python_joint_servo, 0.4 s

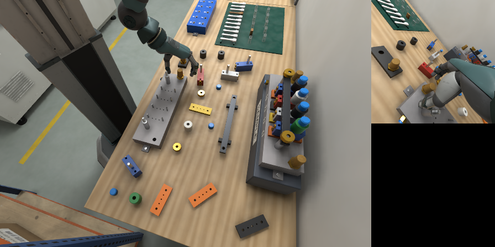R joints -38 75 130 -61 -1, 313 218 65, 0 -2 -100, 78 63 -1, 71, tips 15 3 125, 21 90 126, 4 89 125. Torso joints 876. Base. Camera 679 -115 524, -37 34 -86, 73 68 -5
arm.servo_j([-0.666, 1.306, 2.267, -1.065, -0.018])
arm.gripper.move(0.071)
arm.move_thumb(0.015, 0.003, 0.125)
arm.move_index(0.021, 0.090, 0.126)
arm.move_middle(0.004, 0.089, 0.125)
torso.move(0.876)
base.move(0.000, 0.000, 0.000)

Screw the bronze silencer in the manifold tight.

arm.servo_j([-0.667, 1.290, 2.280, -1.063, -0.017])
arm.gripper.move(0.075)
arm.move_thumb(0.015, 0.001, 0.124)
arm.move_index(0.021, 0.092, 0.125)
arm.move_middle(0.004, 0.091, 0.125)
base.move(0.000, 0.000, 0.001)
